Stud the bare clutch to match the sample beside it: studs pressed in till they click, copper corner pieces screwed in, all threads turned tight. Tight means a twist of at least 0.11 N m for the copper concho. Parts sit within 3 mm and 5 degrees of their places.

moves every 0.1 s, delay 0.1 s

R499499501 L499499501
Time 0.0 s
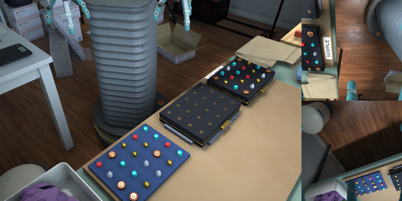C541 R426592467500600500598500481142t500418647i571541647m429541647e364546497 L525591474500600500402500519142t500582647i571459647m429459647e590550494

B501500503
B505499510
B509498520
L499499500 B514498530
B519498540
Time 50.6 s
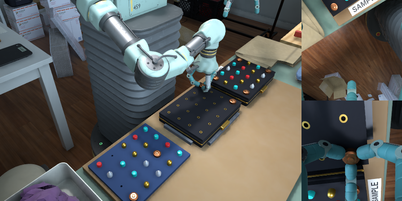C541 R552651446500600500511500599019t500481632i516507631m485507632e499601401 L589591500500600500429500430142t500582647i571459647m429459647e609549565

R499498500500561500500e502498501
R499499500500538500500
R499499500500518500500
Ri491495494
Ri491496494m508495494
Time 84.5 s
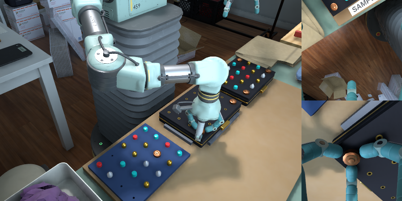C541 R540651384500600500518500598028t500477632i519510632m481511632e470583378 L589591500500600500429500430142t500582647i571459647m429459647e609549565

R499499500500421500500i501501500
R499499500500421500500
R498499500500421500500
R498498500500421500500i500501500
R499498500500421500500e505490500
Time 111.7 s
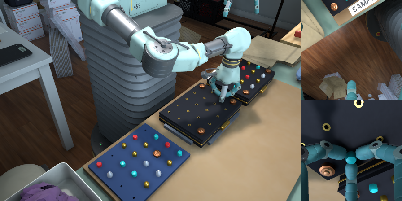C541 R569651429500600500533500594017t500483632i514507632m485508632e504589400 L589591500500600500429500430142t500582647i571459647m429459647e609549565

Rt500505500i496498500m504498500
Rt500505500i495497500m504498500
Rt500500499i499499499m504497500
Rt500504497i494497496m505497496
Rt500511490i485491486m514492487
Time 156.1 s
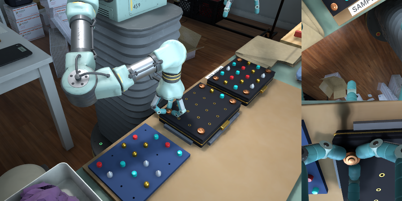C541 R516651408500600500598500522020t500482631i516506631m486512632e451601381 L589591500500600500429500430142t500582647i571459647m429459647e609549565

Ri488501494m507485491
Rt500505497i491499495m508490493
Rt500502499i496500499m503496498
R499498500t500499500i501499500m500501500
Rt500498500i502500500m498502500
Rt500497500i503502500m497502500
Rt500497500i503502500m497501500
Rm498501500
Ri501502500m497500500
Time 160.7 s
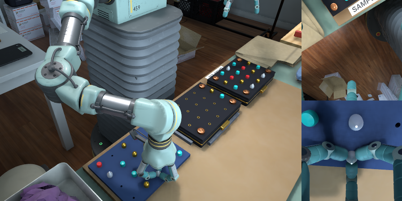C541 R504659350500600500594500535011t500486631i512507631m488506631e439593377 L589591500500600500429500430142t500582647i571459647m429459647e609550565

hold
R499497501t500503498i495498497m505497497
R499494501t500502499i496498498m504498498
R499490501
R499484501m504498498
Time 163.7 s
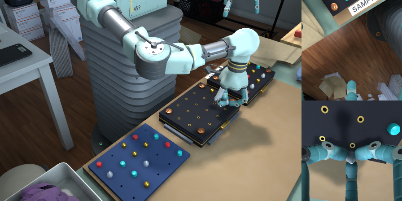C541 R568644412500600500586500550012t500485632i513507632m488506632e499587394 L589591500500600500429500430142t500582647i571459647m429459647e609550565

hold
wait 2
R499506501t500502499i496497497m504497497
R499512501t500504498i494496495m506496495e501502502
R499516501
R499514500i494497496
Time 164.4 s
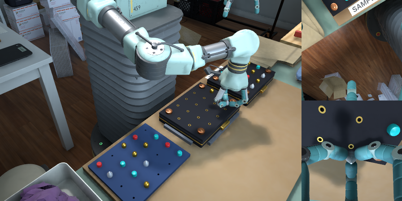C541 R568647412500600500586500550011t500485632i512506632m488506632e499588394 L589591500500600500429500430142t500582647i571459647m429459647e609550565

R499511500
R499508500
hold
hold
hold
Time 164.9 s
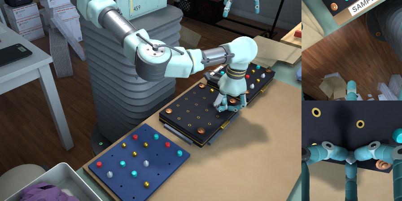C541 R568651412500600500586500550011t500485632i512506631m489506631e499589395 L589591500500600500429500430142t500582647i571459647m429459647e609550565

hold
R498499501i496498498m504498498
Rt500501499i498499499m502499499
Rt500499500i501500500m499500500
Rt500498500i502501500m498501500
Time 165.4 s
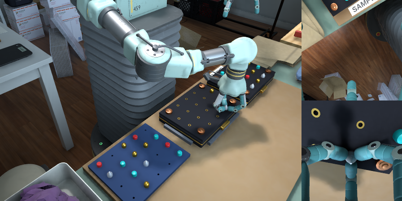C541 R568651412500600500586500550013t500484632i513506632m488506632e499589395 L589591500500600500429500430142t500582647i571459647m429459647e609550565

Rt500498500
hold
R499498500
R499495500
R499492500t500504501i497499501m504499501
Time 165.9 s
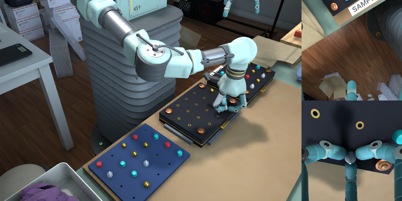C541 R568651412500600500586500550016t500482632i514507632m486507632e499589395 L589591500500600500429500430142t500582647i571459647m429459647e609550565

R499492500t500505501i496499501
Rm504499501
Rt500499500i495498500m500500499
Ri495498500
Rt500504497i496498497m505497496
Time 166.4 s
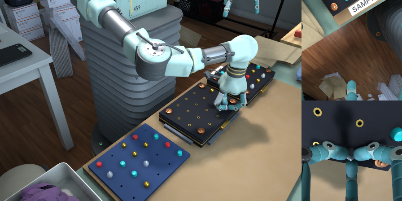C541 R568649412500600500586500550010t500485633i509506633m488506633e499588395 L589591500500600500429500430142t500582647i571459647m429459647e609550565

Rt500512493i488493489m515492490
Rt500516489i483490483m520489484
Rt500516489
R498501500m519488483
R498504500
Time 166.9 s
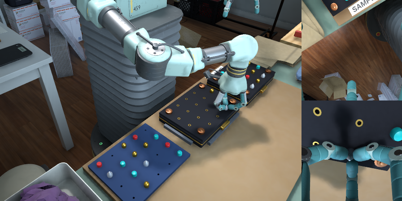C541 R568649412500600500586500550010t500485633i509506633m489507633e499588395 L589591500500600500429500430142t500582647i571459647m429459647e609550565

R497511501t500516488i482489482m520487482
R496516501t500518486i480488480m522486479
R496517501t500520485i478487477m524485477
Rt500521484i477487476m525485476
hold
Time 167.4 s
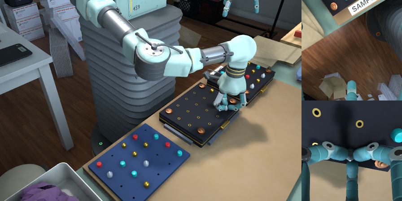C541 R568650412501600499586499550010t500486632i510506633m489508632e499589395 L589591500500600500429500430142t500582647i571459647m429459647e609550564

Ri477486476
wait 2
R498506500t500511493i487492489m514491490
R498497499t500501500i499500500m501500500
R494487497t500498500i501501500m499500500
R487479493t500497500i502502500m498501500
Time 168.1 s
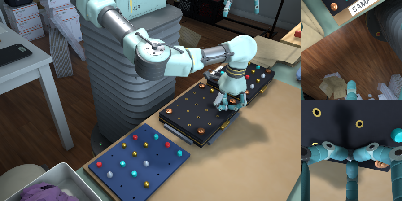C541 R568649412500600500586500550010t500486632i510507633m489508632e499588395 L589591500500600500429500430142t500582647i571459647m429459647e609550564

R470477485500501500500t500495500i504502500m496502500
R452483477500502500500t500495500i507503500m494503500
R439491471500503500500t500497500
R435496467500503500500
R434498466500503500500
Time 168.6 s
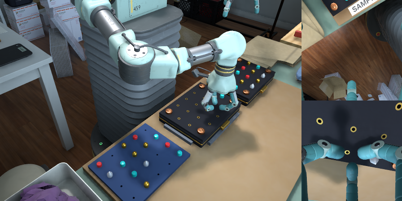C541 R551644404501600500588500548023t500480633i517510633m483510632e483585384 L589591500500600500429500430142t500582647i571459647m429459647e609550565

R433499465500503500500
R433499466500504500500
R432499465500504500500
R433499466500504501500
R433499466500503501500
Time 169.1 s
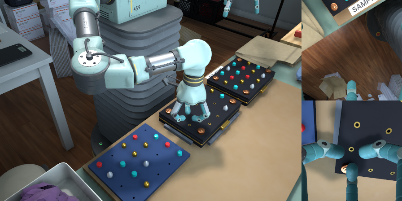C541 R525644391501600500590499544024t500480633i517510633m483511632e456585375 L589591500500600500429500430142t500582647i571459647m429459647e609550565

R437499468500503501500
R442500470500503500500
R449504474500504500500
R456508477500504500500
R465512483500504500500
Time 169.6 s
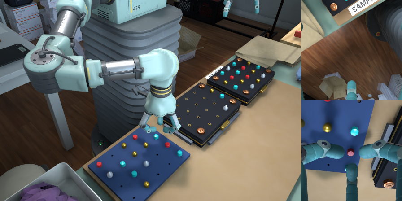C541 R503645380501600500592500540024t500480633i517510633m483511632e432583375 L589591500500600500429500430142t500582647i571459647m429459647e609550565

R473515487500503500500
R481515491500503500500
R487514494500503501500
R493509497500503500500
hold
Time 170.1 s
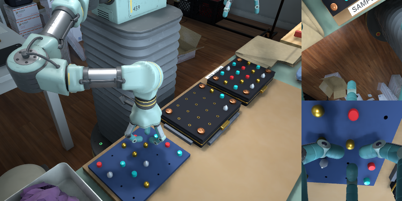C541 R495651376500600500593500536024t500480633i517510633m483511632e425584377 L589591500500600500429500430142t500582647i571459647m429459647e609550565

R499501500500501500500
hold
hold
hold
R499507501
R499514501
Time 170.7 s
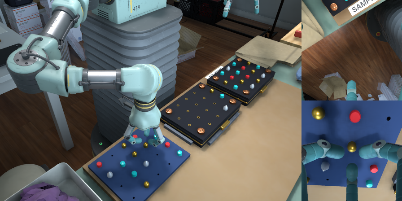C541 R495651376500600500594500535024t500480633i517510633m483511632e425585377 L589591500500600500429500430142t500582647i571459647m429459647e609550565

R499518501
R499516501
R499512501
R499508501t500505500i496498500m503498501
R500505500t500506500i495497500
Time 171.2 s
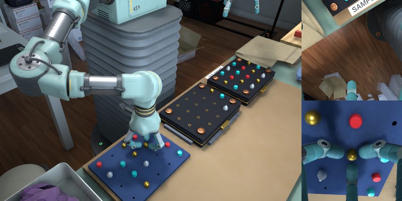C541 R494658376500600500594500535024t500480633i517510633m483511632e425588378 L589591500500600500429500430142t500582647i571459647m429459647e609550565

R500503500m504497500
R500502500t500504500i495497500m505497500
R499501501t500504500i495497500m505497500
R499501501t500504500
Rt500500499i498499498m502499498
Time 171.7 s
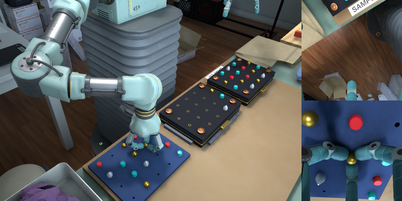C541 R495659376500600500594500535011t500487633i511506633m487507633e425588378 L589591500500600500429500430142t500582647i571459647m429459647e609550565

Rt500502497i495498496m505497496
Rt500504496i493496494m507496494
hold
hold
R498498500
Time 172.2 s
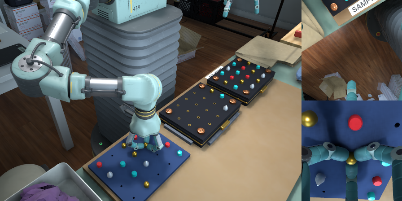C541 R495659376500600500594500535010t500487632i511506632m488507632e425588378 L589591500500600500429500430142t500582647i571459647m429459647e609550565

R498495500
R498490500
R499484501
R500475501
R503467504
R515462512500498500500
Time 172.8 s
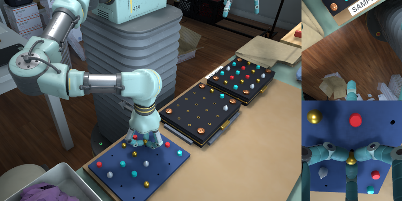C541 R495653376500600500594500535010t500487632i511506632m488507632e425585377 L589591500500600500429500430142t500582647i571459647m429459647e609550565

R529462522500496500500
R543472532500494500500
R552483538500493500500
R556493542500493500500
R558497543500493500500
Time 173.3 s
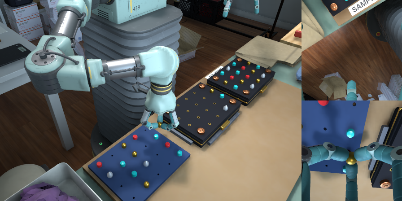C541 R511643387500600500591500541010t500487632i511506632m488507632e441584375 L589591500500600500429500430142t500582647i571459647m429459647e609550565

R558498544500493500500e571504508
R558498544500493500500
R558498544500492499500
R558499543500493499500
R555499541500493499500
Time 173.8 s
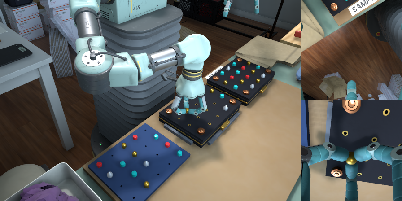C541 R535643403500600500586500550010t500487632i511506632m488507632e469586378 L589591500500600500429500430142t500582647i571459647m429459647e609550565

R550499538500493500500
R544499534500493500500
R539499530500493499500
R532500525500493499500
R527501520500493499500
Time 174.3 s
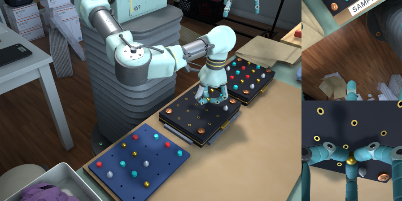C541 R553643416500600500581500558010t500487632i511506632m488507632e489586387 L589591500500600500429500430142t500582647i571459647m429459647e609550565

R520502516500493499500
R515503512500493499500
hold
R503501504500497500500
R500499501
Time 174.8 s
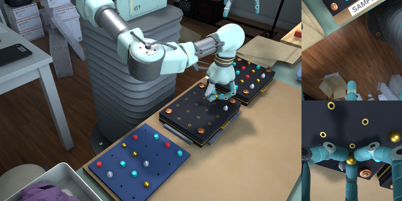C541 R559644420500600500577500564010t500487632i511506632m488507632e495586391 L589591500500600500429500430142t500582647i571459647m429459647e609550565

hold
hold
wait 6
R498506500
R498513500
R497516500
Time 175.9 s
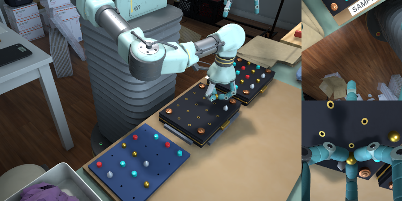C541 R559645420500600500576500565010t500487632i511506632m488507632e495587391 L589591500500600500429500430142t500582647i571459647m429459647e609550565

R498515500
R498511500
R499508500
hold
hold
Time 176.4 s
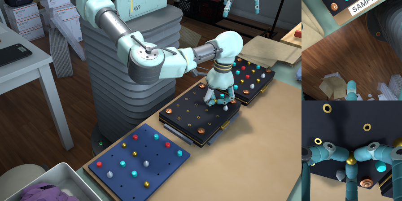C541 R559650420500600500576500565010t500487632i511506632m488507632e495590392 L589591500500600500429500430142t500582647i571459647m429459647e609550565

hold
hold
R498499500
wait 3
Rt500502499i497498498m503498498
Rt500499500i499500500m501500500
Rt500498500i501501500m499501500
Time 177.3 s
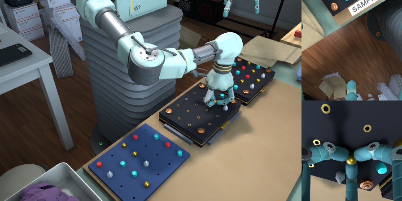C541 R559651420500600500576500565011t500487632i511506632m488507632e494590392 L589591500500600500429500430142t500582647i571459647m429459647e609550565

Rt500497500i503501500m498501500
Rt500497500i503501500m498501500
Rt500498500
Ri501501500
Ri501501500
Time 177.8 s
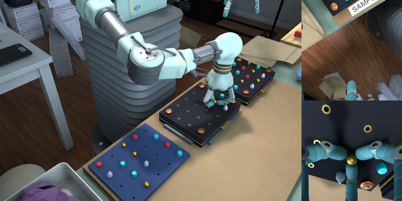C541 R559651420500600500576500565018t500483632i514508632m485508633e494590392 L589591500500600500429500430142t500582647i571459647m429459647e609550565

R499497500i501501500
R499493500t500499501
R499491501t500504501i496498500m504498500
hold
Rt500505500m504498500
Rt500505500i496498500m501500500
Rt500500499i496498500
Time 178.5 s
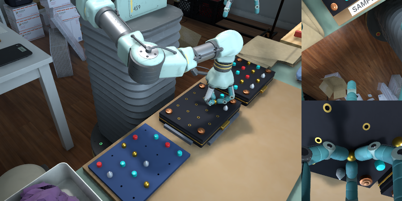C541 R559649420500600500576500565011t500487633i511507633m488507633e495589391 L589591500500600500429500430142t500582647i571459647m429459647e609550565

Rt500503498i496498497m505497497
R498500500t500503497i496497496m506496496
R498502500m506496496
R498508500t500504498m506496496
R497514500i495497497m507496496
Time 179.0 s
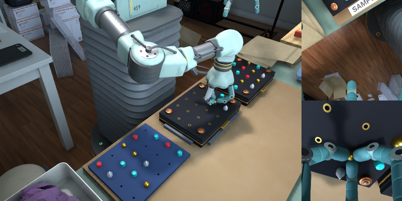C541 R559649420500600500576500565009t500488632i510506632m488507632e495589391 L589591500500600500429500430142t500582647i571459647m429459647e609550565

R496517500t500505498i494497497m507495496
Rt500505498i493496497m508495496
R496516501t500506497i492496495m509495495
Rm510494495
R496515501t500507497i491495495
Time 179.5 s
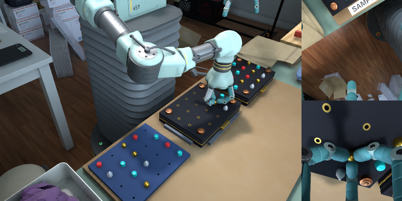C541 R559650420501600500576499565010t500487631i511506631m488507631e494590392 L589591500500600500429500430142t500582647i571459647m429459647e609550564

Rt500508497i490494495m511493494
hold
R496509501t500504499i494497498m506496498
R498501500t500499500i499500500m501500500
R496491498t500498500i501501500m499501500
R493482495t500497500i503502500m498501500
R484478485t500496500i504502500m496502500
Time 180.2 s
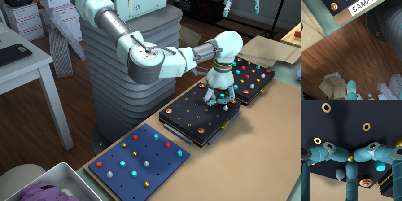C541 R559649420500600500576500565011t500486630i511506630m488508631e494588391 L589591500500600500429500430142t500582647i571459647m429459647e609550565

R471480473t500496500i504502500
R459488462t500496501i504502501m497502501
R453494455t500497502i503502502m498501502
R451497452i503502502m498501502
R451498452t500499501
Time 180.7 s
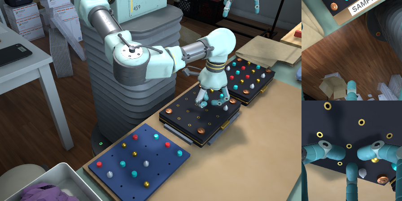C541 R547644408500600500576500565022t500481632i516509632m484510632e478585381 L589591500500600500429500430142t500582647i571459647m429459647e609550565

R450499452
R450499453
R451499454
R454500457
R459502461
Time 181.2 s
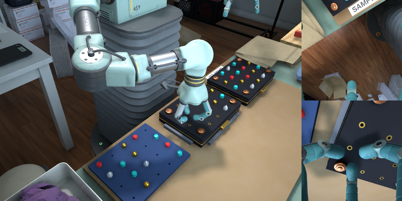C541 R527644390500600500576500565024t500480632i518510632m483510633e456582375 L589591500500600500429500430142t500582647i571459647m429459647e609550565

R464506466
R471511472
R477514478
R483515484
R488514490
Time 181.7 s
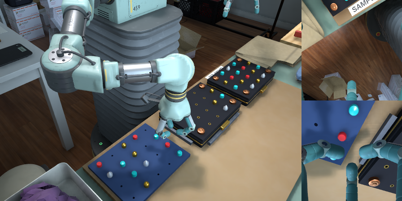C541 R514647378500600500576500565024t500480632i518510632m483510633e443583374 L589591500500600500429500430142t500582647i571459647m429459647e609550565

R493511494
hold
hold
hold
hold
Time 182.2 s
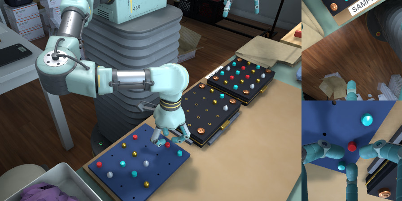C541 R512651376500600500576500565024t500480632i518510632m483510633e442584375 L589591500500600500429500430142t500582647i571459647m429459647e609550565

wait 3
R500499501
hold
hold
R499507501
R499515501
R499518501
R499517501
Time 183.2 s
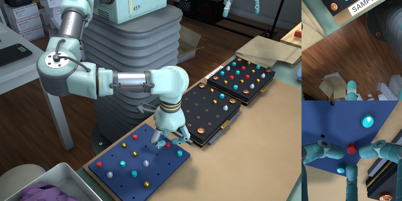C541 R512655376500600500576500565024t500480632i518510632m483510633e442586375 L589591500500600500429500430142t500582647i571459647m429459647e609550565

R499512501
R499508501t500504500i497498500m504498500
R500505501t500505500i496498500m504497500
R500503501t500505500i496498500m504497500
Rt500504500i496498500m504497500
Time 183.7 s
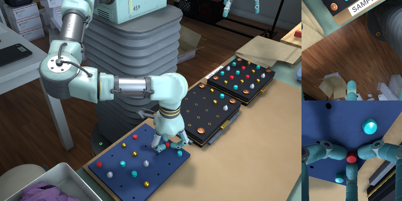C541 R512659376500600500576500565016t500484632i515509632m486508633e443588376 L589591500500600500429500430142t500582647i571459647m429459647e609550565

R499501500t500504500i496498500m504497500
Rt500499500i496497500m501500500
Rt500500499i498499499m502499499
Rt500502498i496498497m504498497
Rt500505497i494497495m507496495
Rt500505497
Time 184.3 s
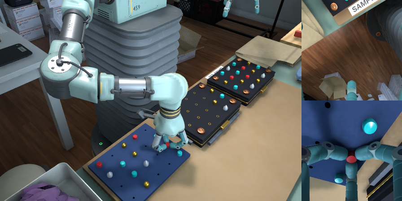C541 R513659376500600500576500565012t500485632i512507632m488507632e443588376 L589591500500600500429500430142t500582647i571459647m429459647e609550565

hold
Ri495497497m506497497
R499498501t500503499i496497498m505497498
R499495501t500502499i497498498m504497498
R499490501m504498498
R499484501
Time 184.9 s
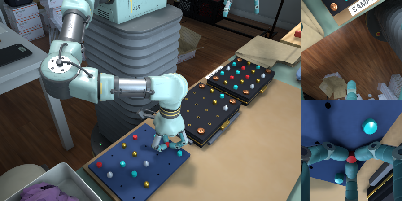C541 R512658376500600500576500565012t500486632i512507632m488506632e443588376 L589591500500600500429500430142t500582647i571459647m429459647e609550565

R499476501i497499498m503498498
R501468504
R510462515500499500500t500502499i498499499
R519462528
R529471542500498500500
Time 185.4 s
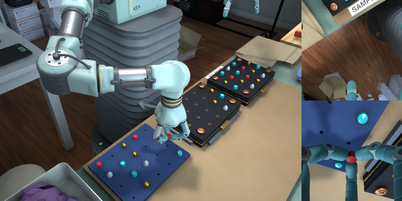C541 R515647380500600500576500565012t500486632i512507632m488507632e445583374 L589591500500600500429500430142t500582647i571459647m429459647e609550565

R535483551500498500500
R538492557500498500500
R540497558500498500500
R540498559500498500500
R539499559500498500500
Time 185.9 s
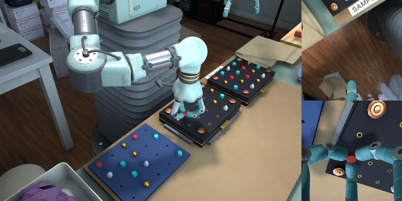C541 R531643400500600500574500567012t500486632i513507632m488507632e464584377 L589591500500600500429500430142t500582647i571459647m429459647e609550565

R537499556500498500500
R534499552500498500500
R530499545500498499500
R526499540501498499500
R522500533501498499500
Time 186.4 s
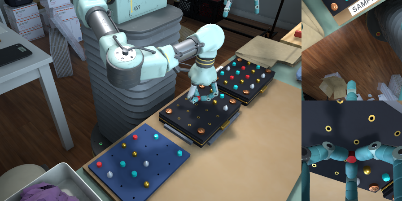C541 R545643419500600500572500569012t500486632i513507632m488507632e484586384 L589591500500600500429500430142t500582647i571459647m429459647e609550565

R518502528501498500500
R514503521500498500500
R510503516500498500500
R506501510
R502500505
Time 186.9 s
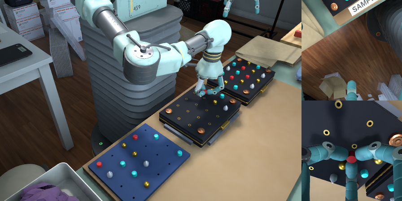C541 R551644428500600500570500571012t500486632i513507632m488507632e492588389 L589591500500600500429500430142t500582647i571459647m429459647e609550565

hold
hold
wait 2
R499506500i497497498m504497498
R498513500t500504497i495496496m506496496
R498516500i494496496
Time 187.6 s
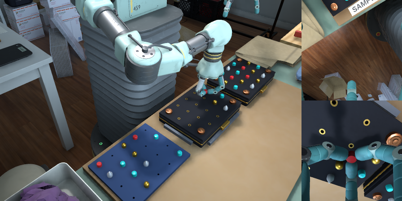C541 R551646428500600500570500571012t500486632i513506632m488506632e492589390 L589591500500600500429500430142t500582647i571459647m429459647e609550565

R498515500t500505497
R499512500
R499508500
Rt500504498
hold
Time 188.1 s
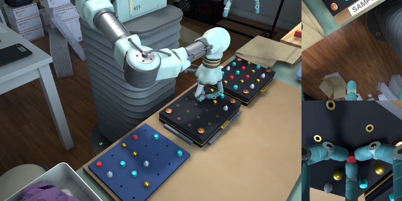C541 R551651428500600500570500571011t500486632i512506632m488506632e492592391 L589591500500600500429500430142t500582647i571459647m429459647e609550565

hold
hold
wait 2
R498499500
hold
hold
